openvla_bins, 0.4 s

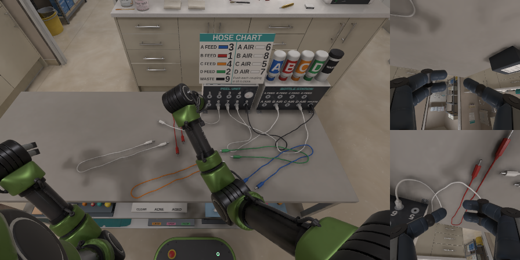R -19 -56 799, -14 30 95, -88 40 -25, 27, tips 0 -23 130, 12 21 131, -12 21 130. L -581 74 628, -33 -8 94, -91 31 -29, 27, tips 0 23 130, 12 -21 131, -12 -21 131. Base. Head 0 54. Camera 1566, 0 -58 -81

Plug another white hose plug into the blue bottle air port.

54 116 149 101 101 57 54 128 128 128 128 128 128 128 128 128 128 128 128 128 128 128 54 128 128 128 128 128 128 128 128 128 128 128 128 128 128
